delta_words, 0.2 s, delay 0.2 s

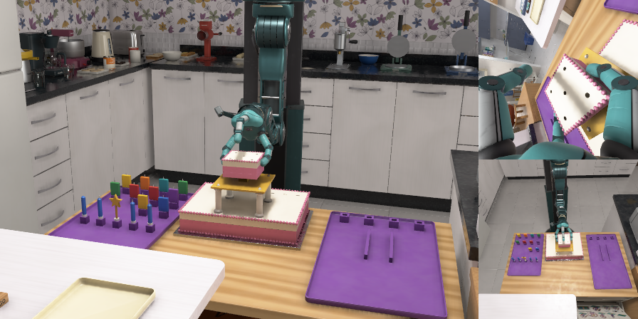R 12 433 1469, -17 50 -85, 20 86 47, 99, tips 0 -56 153, 51 30 152, -51 29 152. Base. Camera 653, 0 29 96, 100 -1 0

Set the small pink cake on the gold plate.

R right 1 down 9 near 1 tipaway 1 close 15t500499500i462478491m537479492 B500500500
